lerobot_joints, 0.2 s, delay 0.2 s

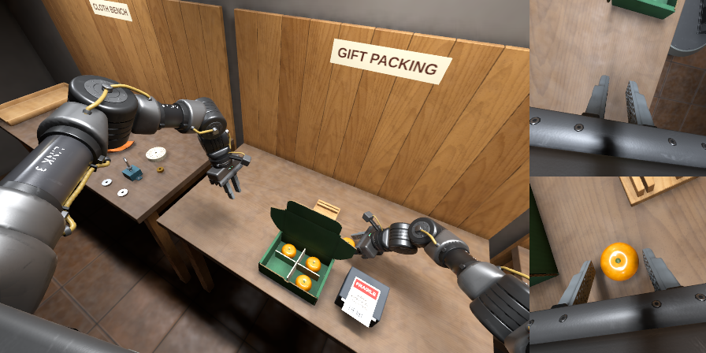R joints 48 20 -63 43 -46 -1 -152, 631 -165 39, 26 51 -82, 89 -46 0, 66. L joints 91 26 -122 67 -53 26 -150, 612 255 219, -7 -24 -97, -96 29 0, 25. Torso joints 942. Base. Head 15 45. Camera 130 22 821, 68 18 -71, 26 -97 0
{"right_j1.pos": 48.2, "right_j2.pos": 19.7, "right_j3.pos": -63.2, "right_j4.pos": 42.9, "right_j5.pos": -46.1, "right_j6.pos": -1.3, "right_j7.pos": -151.8, "right_grip.pos": 60, "left_j1.pos": 91.3, "left_j2.pos": 25.6, "left_j3.pos": -122.4, "left_j4.pos": 66.5, "left_j5.pos": -53.3, "left_j6.pos": 26.3, "left_j7.pos": -150.5, "left_grip.pos": 22, "t1.pos": 942.2, "forward.pos": 0.0, "left.pos": 0.0, "turn_left.pos": 0.0, "pan.pos": 14.9, "tilt.pos": 45.0}

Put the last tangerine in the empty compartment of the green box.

{"right_j1.pos": 48.9, "right_j2.pos": 16.2, "right_j3.pos": -65.2, "right_j4.pos": 34.9, "right_j5.pos": -44.2, "right_j6.pos": 2.4, "right_j7.pos": -154.4, "right_grip.pos": 60, "left_j1.pos": 91.3, "left_j2.pos": 25.6, "left_j3.pos": -122.3, "left_j4.pos": 66.6, "left_j5.pos": -53.3, "left_j6.pos": 26.2, "left_j7.pos": -150.4, "left_grip.pos": 22, "t1.pos": 942.3, "forward.pos": -0.1, "left.pos": 0.0, "turn_left.pos": 0.0, "pan.pos": 14.9, "tilt.pos": 45.2}
